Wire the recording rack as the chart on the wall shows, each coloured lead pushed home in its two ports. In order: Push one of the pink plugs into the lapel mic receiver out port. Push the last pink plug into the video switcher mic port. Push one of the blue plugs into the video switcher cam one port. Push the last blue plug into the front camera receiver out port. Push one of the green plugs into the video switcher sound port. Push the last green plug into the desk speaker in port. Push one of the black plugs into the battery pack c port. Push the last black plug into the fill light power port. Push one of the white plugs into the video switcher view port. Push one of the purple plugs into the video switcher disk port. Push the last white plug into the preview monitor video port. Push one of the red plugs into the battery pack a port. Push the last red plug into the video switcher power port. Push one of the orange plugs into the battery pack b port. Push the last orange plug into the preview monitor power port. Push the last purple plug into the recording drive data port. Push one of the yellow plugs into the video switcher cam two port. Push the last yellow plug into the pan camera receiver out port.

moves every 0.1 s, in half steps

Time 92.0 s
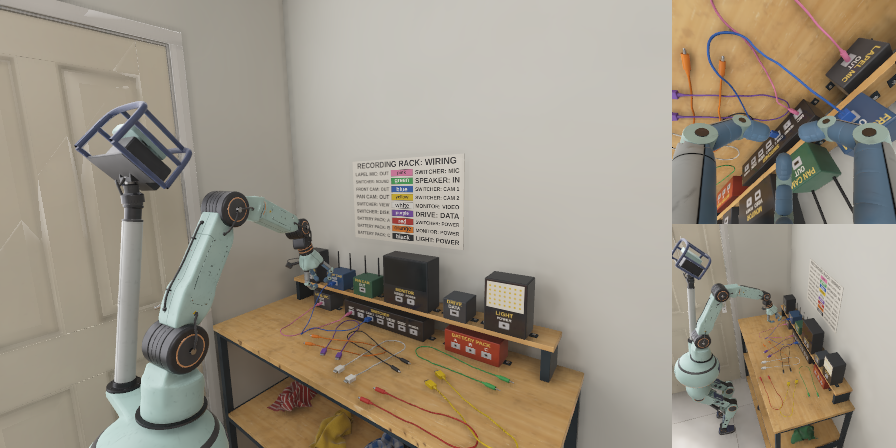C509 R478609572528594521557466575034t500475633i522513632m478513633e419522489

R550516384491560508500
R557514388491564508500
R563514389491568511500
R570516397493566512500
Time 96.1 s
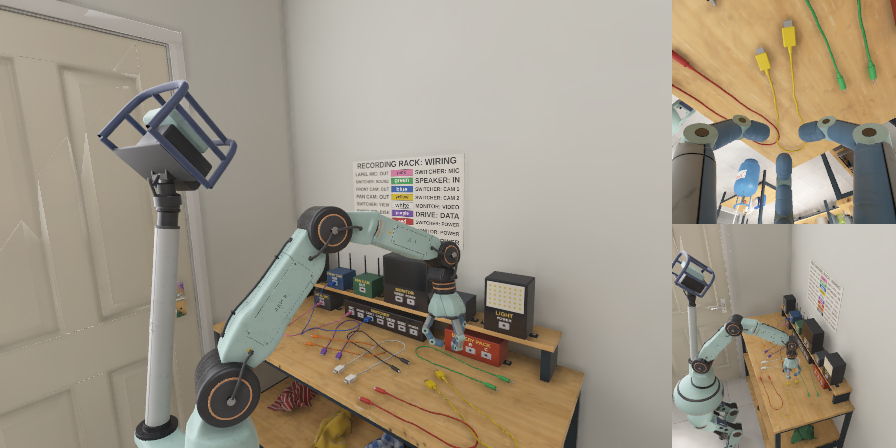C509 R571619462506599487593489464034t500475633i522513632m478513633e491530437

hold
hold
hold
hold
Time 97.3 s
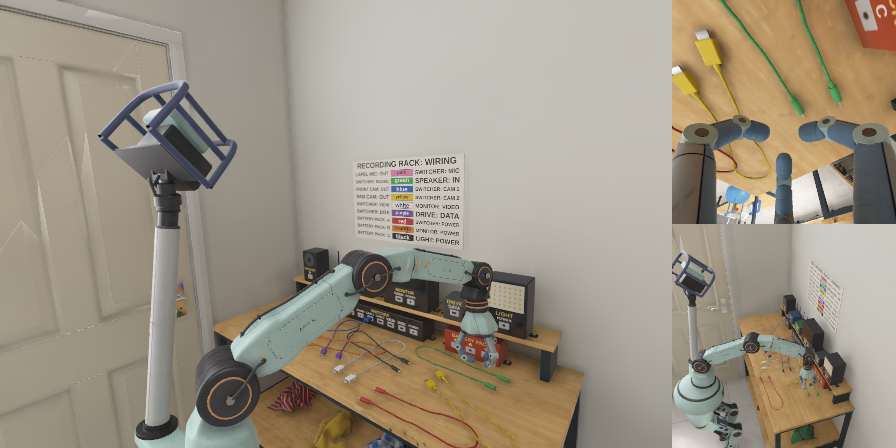C509 R597638471505599487592490463034t500475633i522513632m478513633e515563445

R521550507
R508528502
hold
R500500500
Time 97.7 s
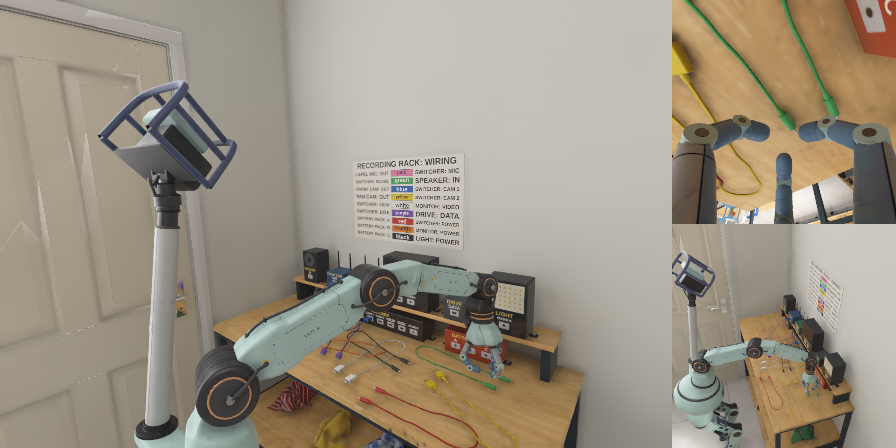C509 R600645472506599487592489463034t500475633i522513632m478513633e518569446

hold
R497504501m501500500
R491526504t500503499i496498499m504497498
R485548510500498500500t500501500i500499500m501500500
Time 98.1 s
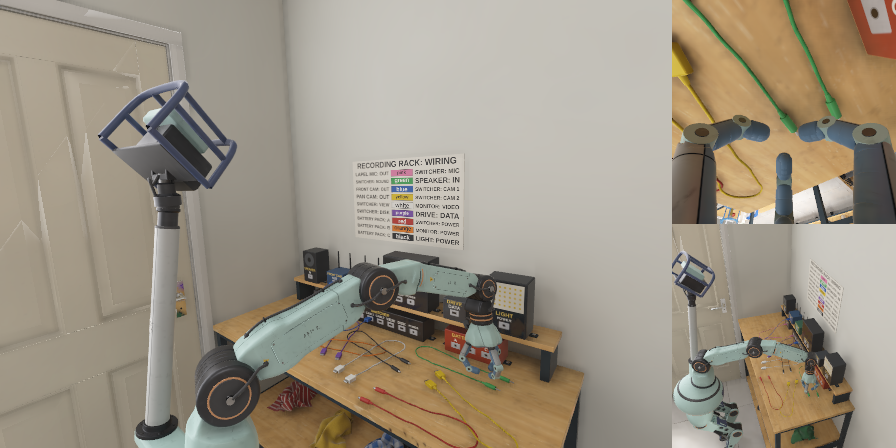C509 R599647472506599487592489463033t500476633i521512632m479512633e517568446

R489546507t500504498i495497498m505497497
R496530502t500500501i500500501m499501501
R500520500t500499501
R500516500i502501501
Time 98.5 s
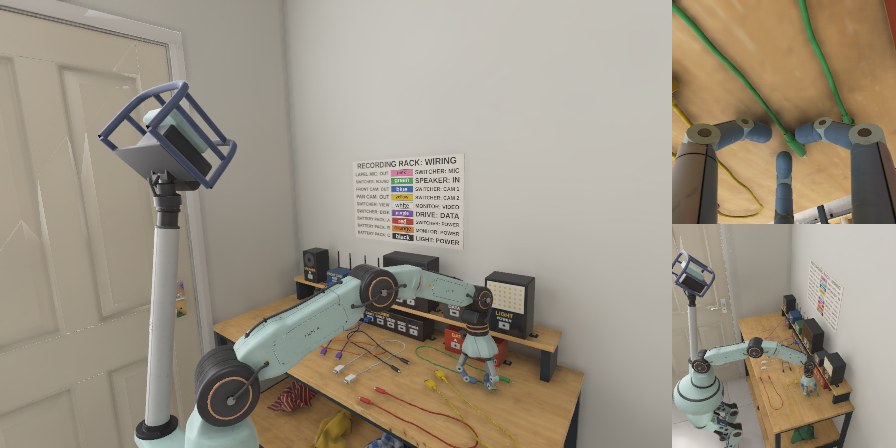C509 R598655473506599487593489464029t500477633i519511632m481511632e517570447

R500510500t500499500
hold
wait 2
Rt500504501i496498500m504497500
hold
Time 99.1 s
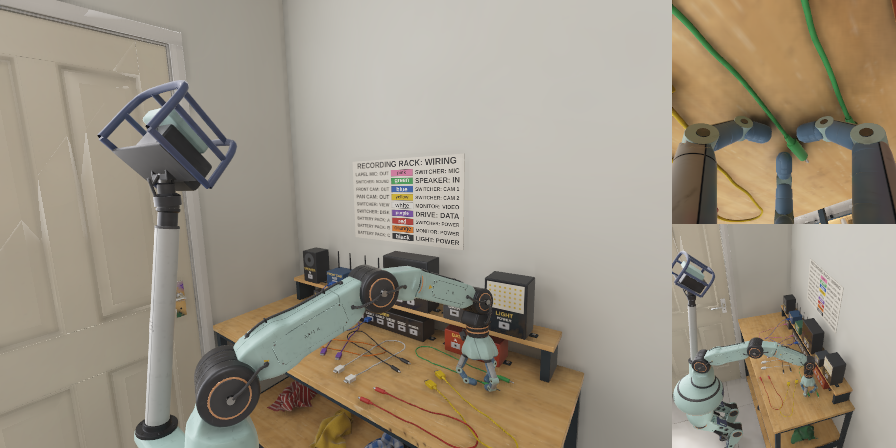C509 R598656473506599487593489464029t500478632i520511633m480512633e517570447

Rt500504501i496498500m505497500
Rt500503501i496497500m505497500
Rt500503501i496497500m505497500
Ri496497500m505497500
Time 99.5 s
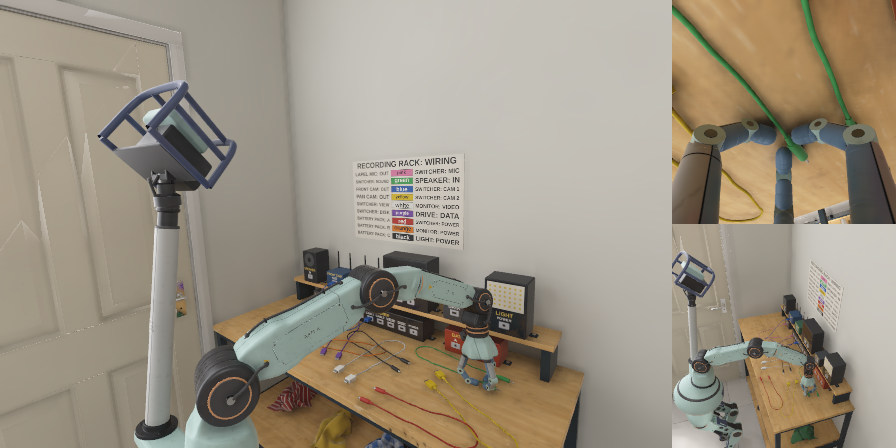C509 R598656473506599487593489464017t500483632i515508633m486508633e517570447

Rt500503501i495498500m505497500
Rt500504500i495498500m505497499
Rt500504500i500501500m501500499
Rt500504500m500501499
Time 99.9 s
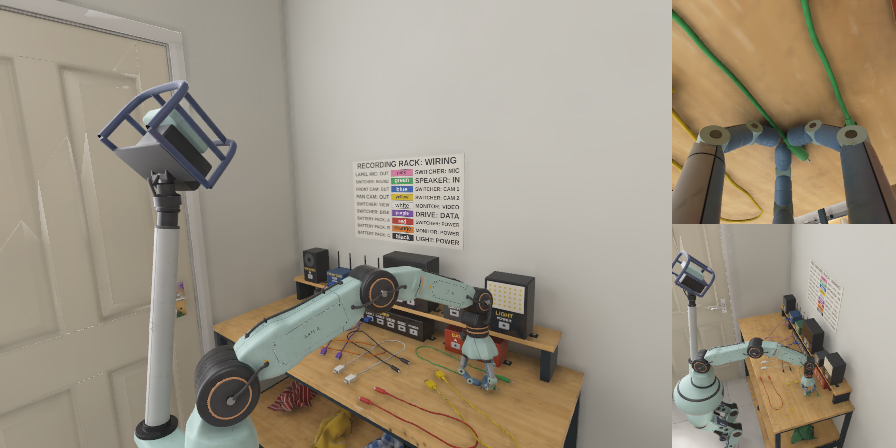C509 R598656473506599487593489464009t500487632i512506633m489505633e517570447

Rt500504500
Rt500504501
Rt500504500
Rt500505500
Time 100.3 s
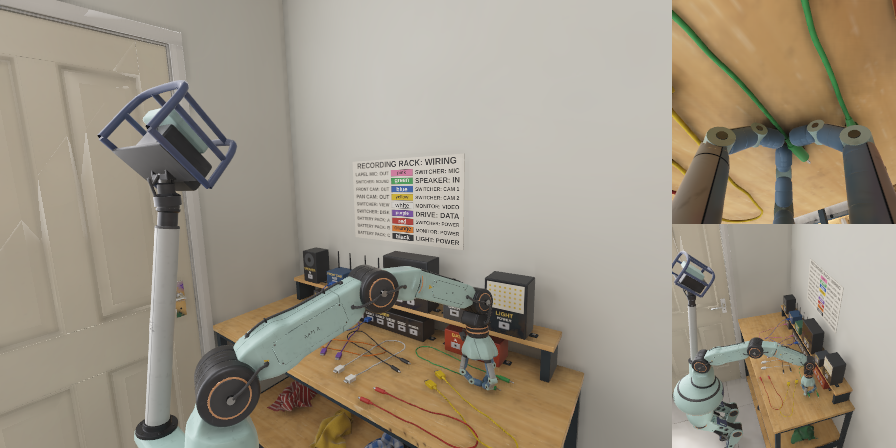C509 R598656473506599487593489464008t500492633i513508633m489506633e517570447

Rt500505500i500499500
Rt500503500
Rt500502498i495497497m505497497
Rt500505495i491494494m509495494
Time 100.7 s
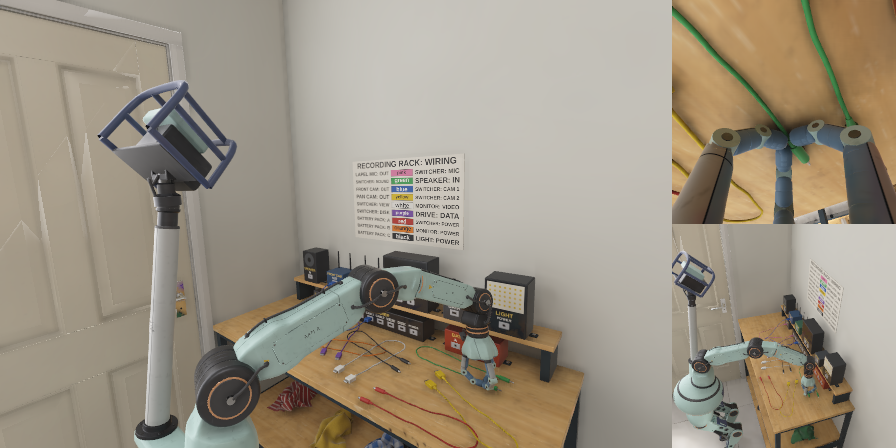C509 R598656473506599487593489464005t500495633i513508633m489506632e517570447

Rt500507494i488492492m512493492
Rt500506496i491494494m508496495
R500492500t500505497i493495496m506497497
R500480500
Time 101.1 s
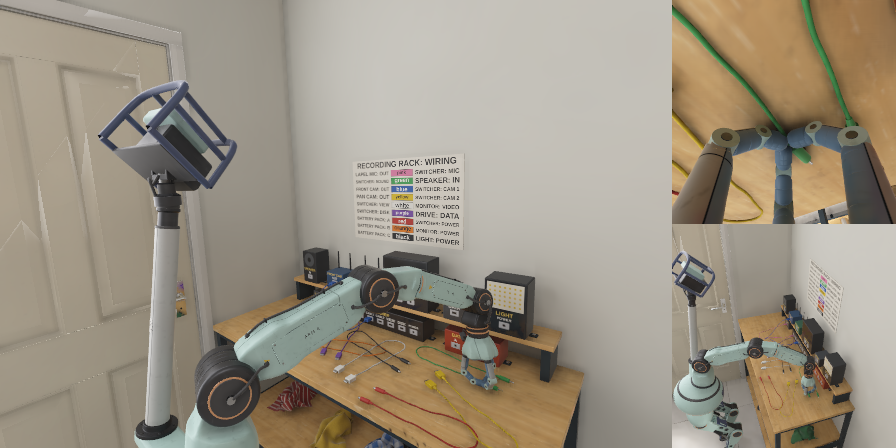C509 R598656473506599487593489464001t500496632i511507632m492504631e517570447

R500464500m506497496
R500450500
R500456500
R500480500
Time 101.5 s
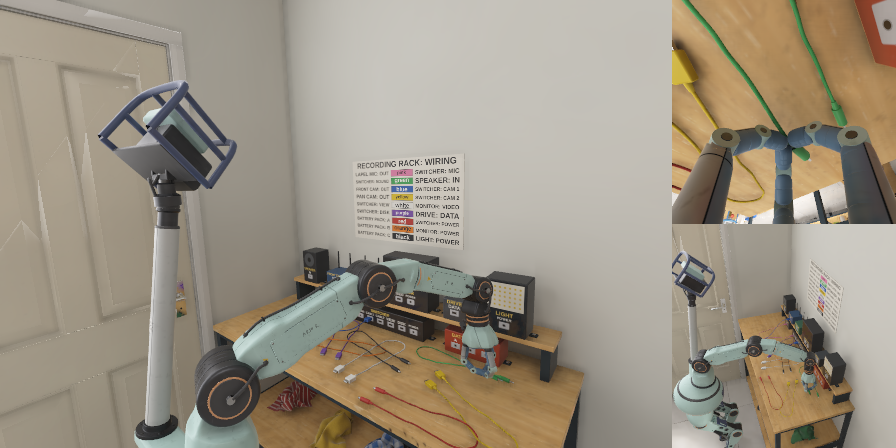C509 R598647473506599487593489464001t500495632i511507632m492504631e516566446

R500494500
hold
hold
R476466498500498500500t500508494i489493492m509495493
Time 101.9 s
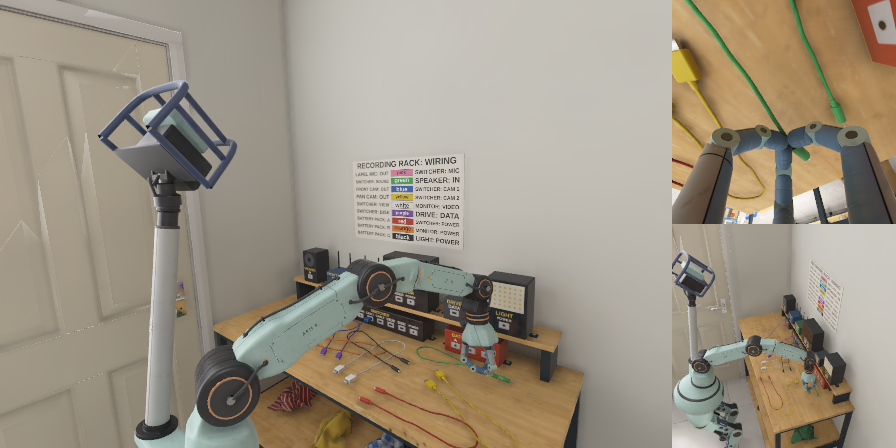C509 R598646473506599487593489464001t500495632i511507632m492504631e516566446

R451430497500494500500t500509494i488492491m511494492
R433404496501488498500t500510493i487492490m512494491
R427396495498482499500t500511492i486491488m513493489
R424394496498480499500t500512491i484490487m515492488
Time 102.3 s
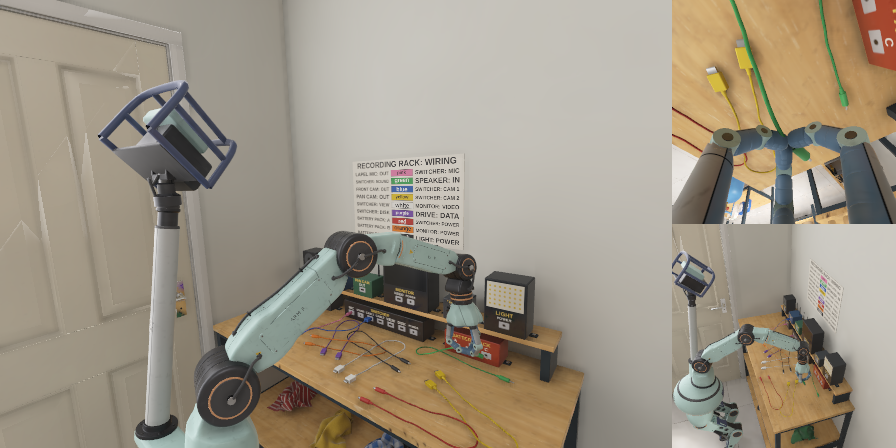C509 R585628472509599488595488472000t500496632i510507632m493504631e503544443

R420396498500478500500t500512490i483489486m515491487
R414402502500476500500
R406410507497474501500
R395422514497474501500m516491487
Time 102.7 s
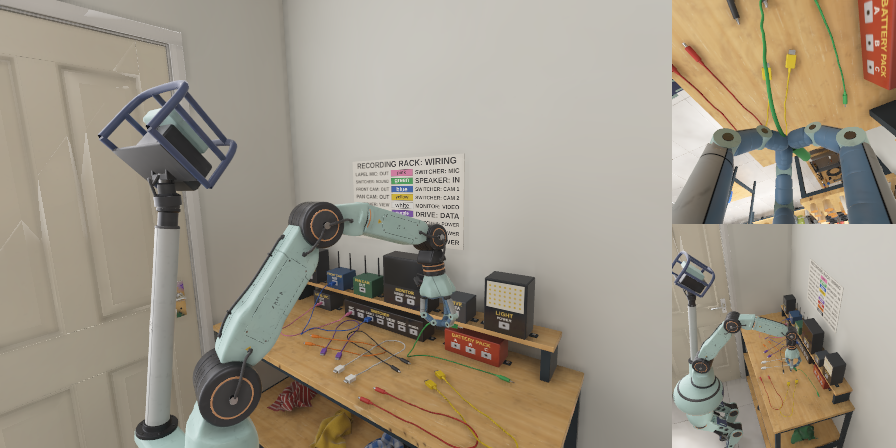C509 R566606473513599489598486490000t500497632i510507632m493504631e484526438

R389438522498474499500
R383456528498472499500
R379470535500470500500
R378484541500470500500
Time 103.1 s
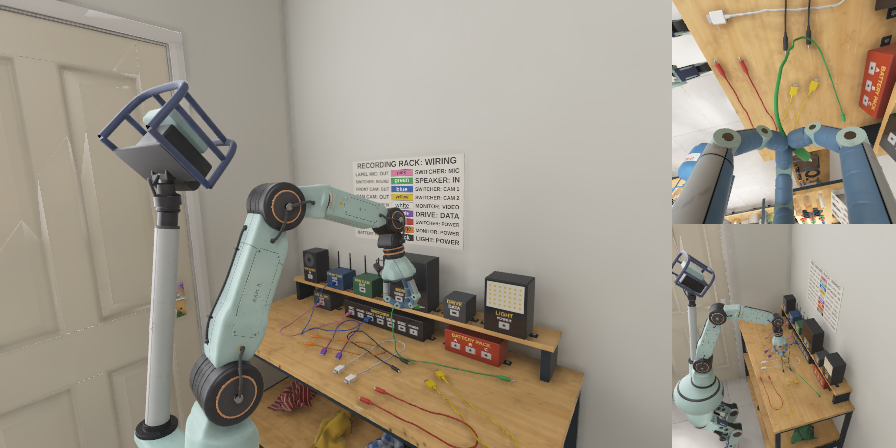C509 R541596479517598492598484511000t500497632i510507632m493504631e464515430

R377494543500470500500
R377500543500468500500
R375502542500468500500
R374504539500468500500
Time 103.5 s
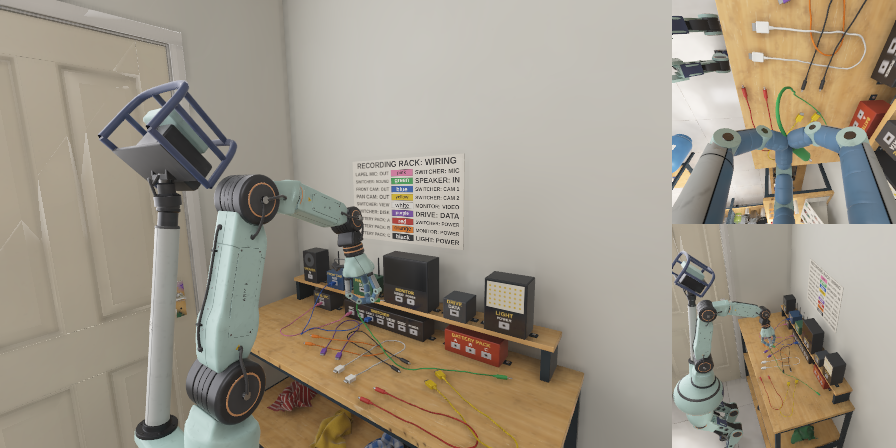C509 R514595488521598496593482533000t500497632i510507632m493504631e452511422

R373506538500466500500
R372508535502468501500
R377512534502468501500
R390526548502468501500
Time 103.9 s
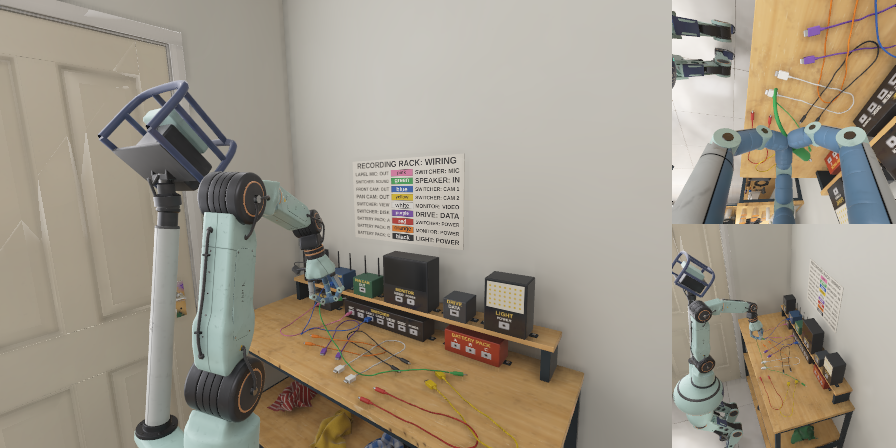C509 R487597496523597501581480555000t500497632i510507632m493504631e449510416

R410540569502468501500
R451556590502470501500
R489566604503470499500
R519570608503470499500
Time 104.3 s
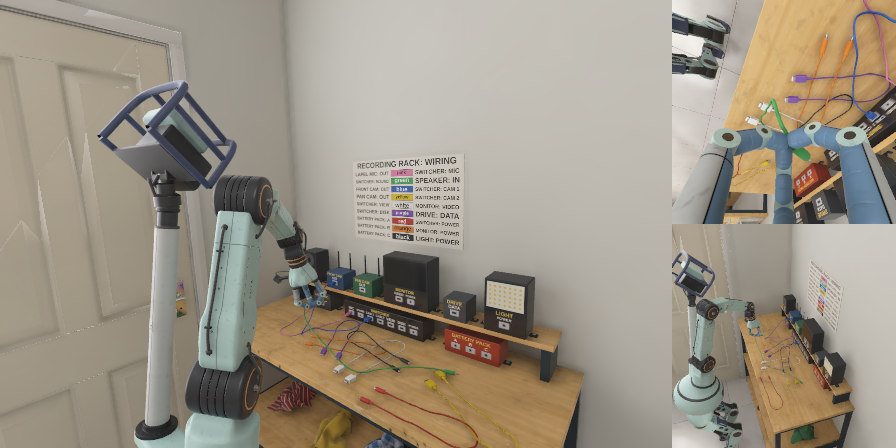C509 R475608514523597507566479572000t500497632i510507632m493504631e451512430

R536568606504470500500
R545570606504472500500
R546568605503472499500
R548570606504474498500
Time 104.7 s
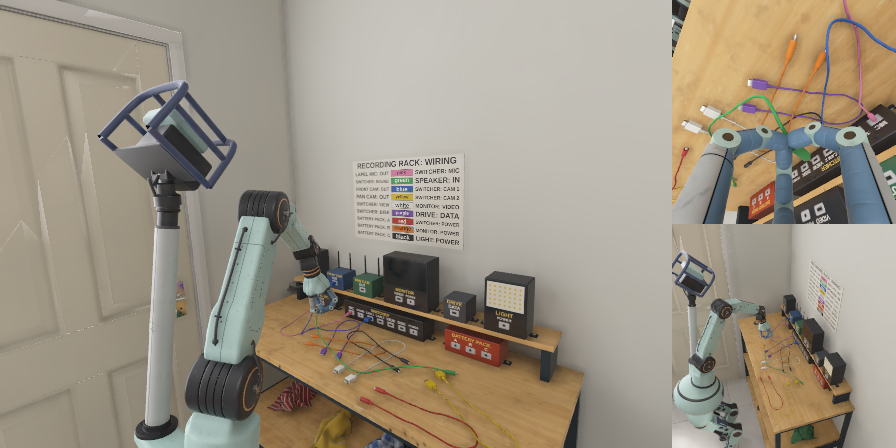C509 R484623537521597513549478584000t500497632i510507632m493504631e456523453

R548568601505476499500
R548570601505476499500
R551570600504478498500
R552566591504482498500
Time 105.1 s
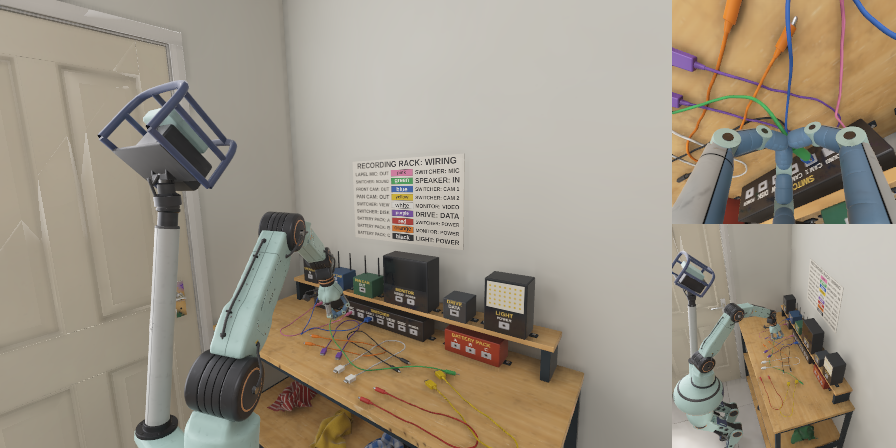C509 R494638558519597517534477591000t500497632i510507632m493504631e463539472

R546560577503488499500
R539546557503494499500
R530534540
R518520522
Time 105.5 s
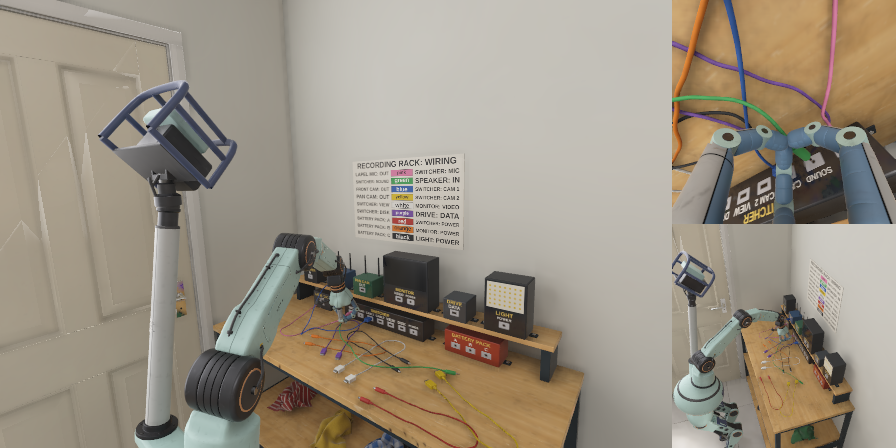C509 R503648571518597519529476593000t500497632i510507632m493504631e468555482

Rt500511492i485490488m514492489
Rt500510493i487491489m512493490
Rt500509493i488492490m511494491
Rt500509493
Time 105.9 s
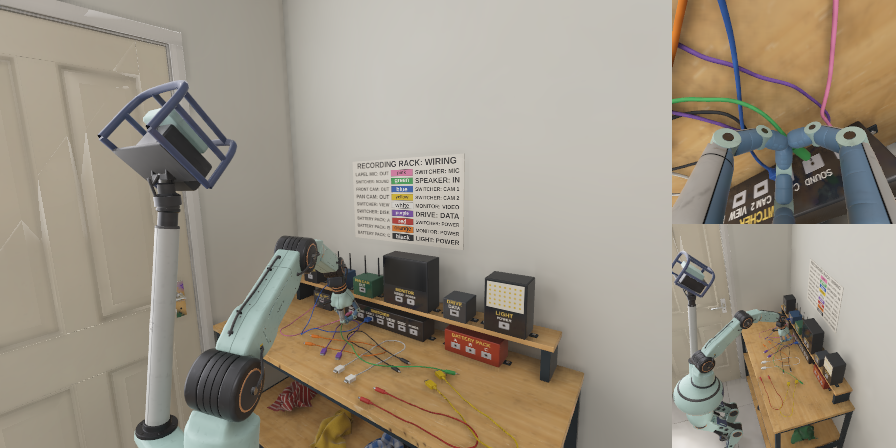C509 R504649572518596520529476593000t500496632i510507632m493504632e468556483

R509504508502502501500
R519508515501506503500
R522510517500506504500
R519508515500506504500
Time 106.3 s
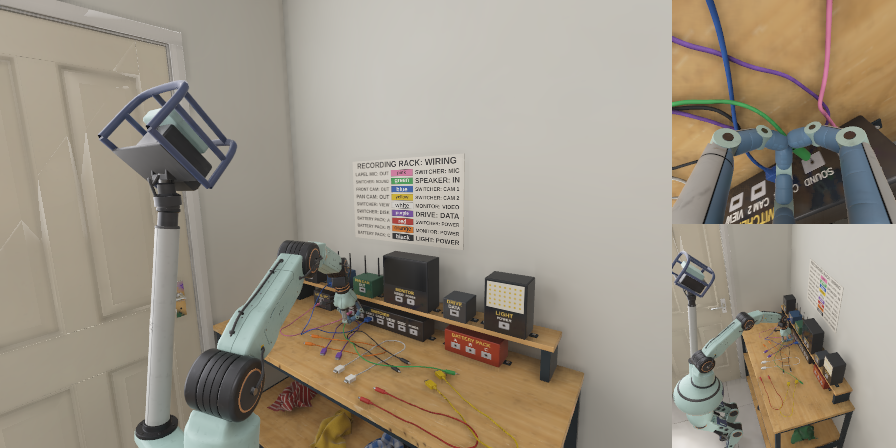C509 R507650575517597519532476591000t500496632i510507632m493504632e470560485

R511504509
hold
hold
R504502500
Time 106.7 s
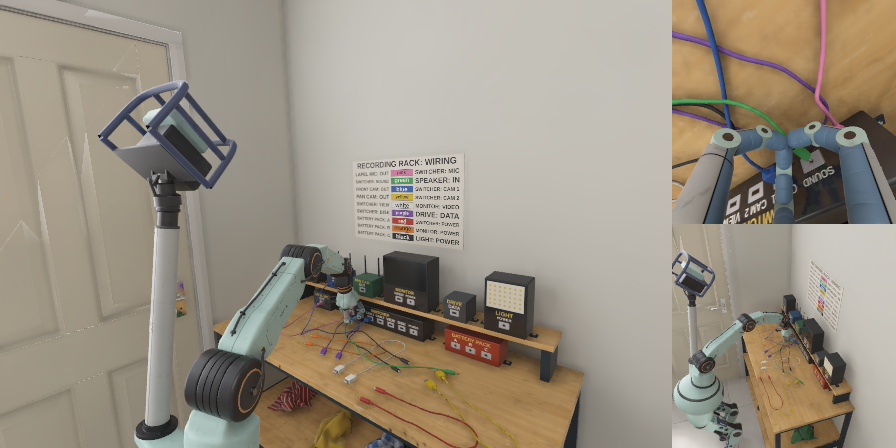C509 R508651576516597519534476591000t500496632i510507632m493504632e471563486

R506502501499500497500
R508504502
R507504504
R507502504
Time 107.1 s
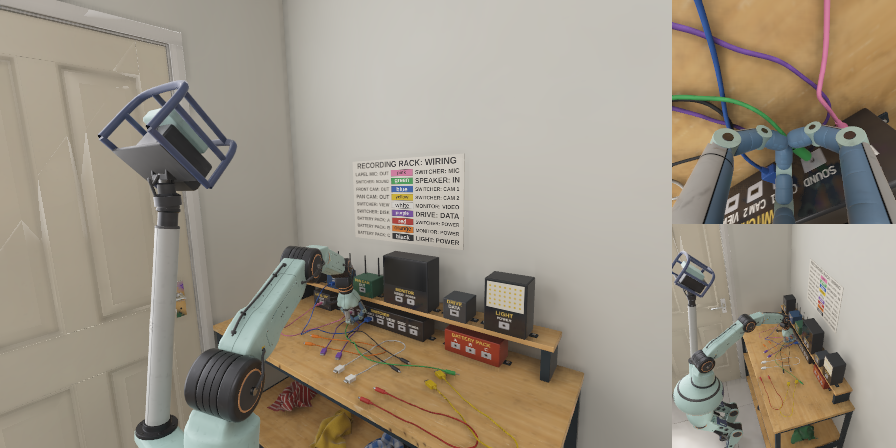C509 R510651576517597519534476591000t500496632i510507632m493504632e471564487

R504502505
R504500505t500510493i487491490m512493491
R504500505501500498500t500511492i485491488m514492489
R502498504508500493500t500512490i484490486m515492487
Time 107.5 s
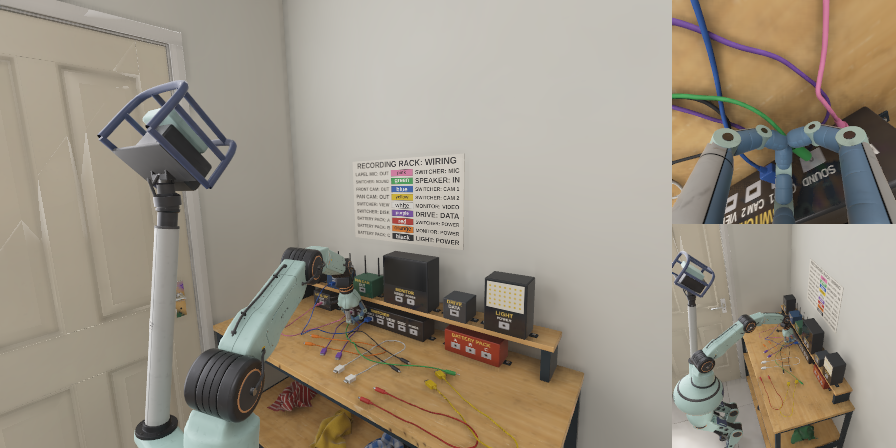C509 R510651577518597519534476591000t500496632i510506632m493504632e471565487

R502498504514500487500t500513489i483490485m516491486
R502496504518500485500
R502498504519500483500t500512490i484490486m515492487
R502498504518500485500t500510493i487492490m512493490
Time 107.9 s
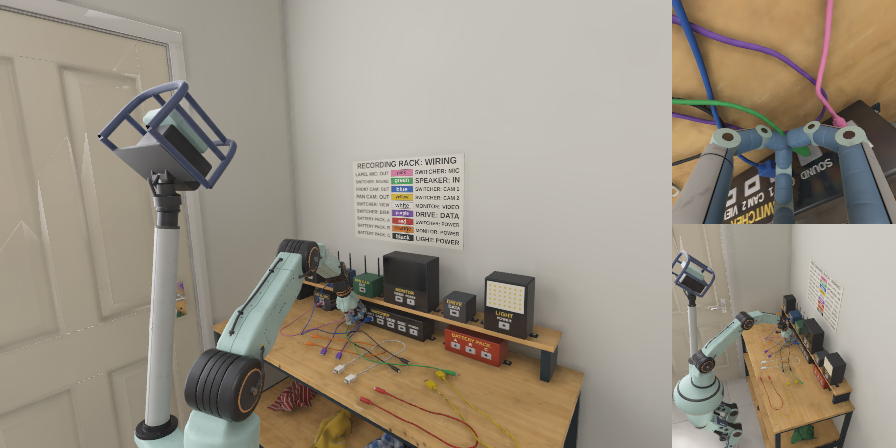C509 R511651577528591530530462587000t500496632i510506632m493504632e469557484

R503496506516500488500t500511492i486492489m513493489
R503498506509500492500i485492488
Rt500512491i484491487m514493488
Ri484491486m515492487
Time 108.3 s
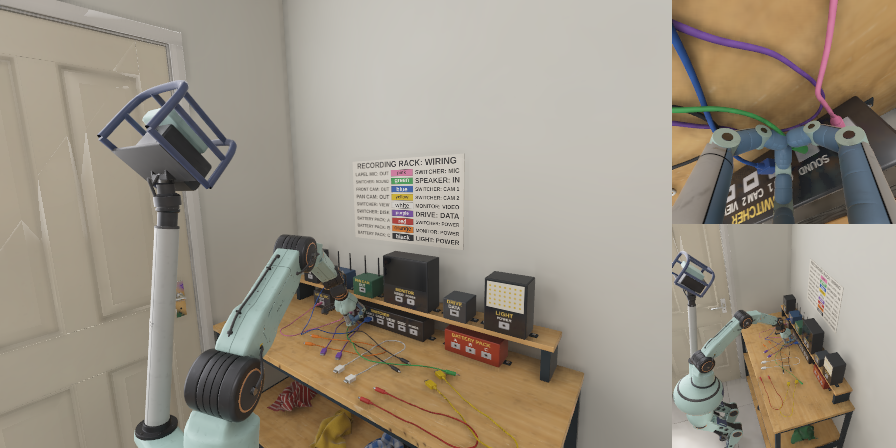C509 R511651578534587536527454584000t500496632i510506633m493503632e468555482

Rt500513490
Ri483490485m516492486
R504496505
R506496506
